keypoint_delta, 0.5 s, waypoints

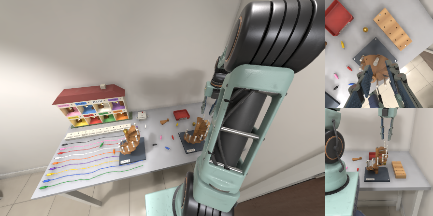R 274 457 482, 0 100 0, 97 0 -26, 34. Base. Camera 729, 0 67 74, 100 0 0

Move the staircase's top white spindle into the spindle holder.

R500528505500500500500500500 B500500500
